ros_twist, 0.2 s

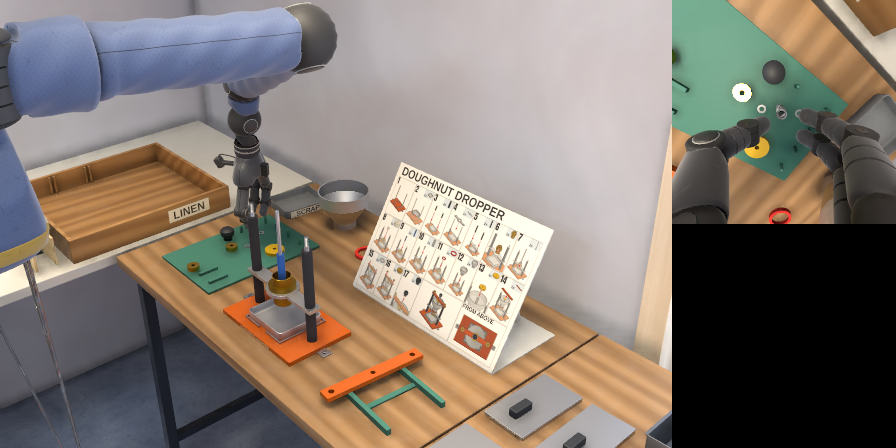R 775 136 82, 7 11 -99, 87 49 11, 36, tips 0 -29 176, 15 29 178, -15 28 178. Base. Camera -269 -1366 1036, 58 66 -48, 74 -67 -3

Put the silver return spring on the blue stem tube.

twist: {linear: {x: -0.002, y: -0.004, z: -0.033}, angular: {x: 0.00, y: 0.00, z: 0.00}}
gripper: {position: 0.028}
thumb: {thumb_x: 0.000, thumb_y: 0.020, thumb_z: 0.000}
index: {index_x: 0.000, index_y: -0.026, index_z: 0.000}
middle: {middle_x: 0.000, middle_y: -0.023, middle_z: -0.001}
cmd_vel: {linear: {x: 0.000, y: 0.000}, angular: {z: 0.00}}
